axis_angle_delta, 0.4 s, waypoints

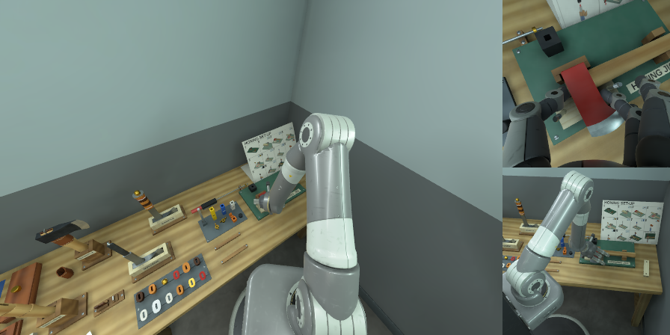R 561 125 56, 55 6 -83, 15 -99 3, 53, tips 0 -41 176, 30 94 176, 0 35 178, -30 94 176. Base. Camera 19 165 917, 68 7 -73, 10 -99 0

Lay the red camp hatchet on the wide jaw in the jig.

position: 0.1 0.3 1.2; rotation: -0.49 0.17 -0.85 0.1; gripper: 5.4; thumb: 0.0 0.0 0.0; index: 0.0 0.0 0.0; middle: 0.0 0.1 0.0; ring: 0.0 0.1 0.0
base: 0.0 0.0 0.0
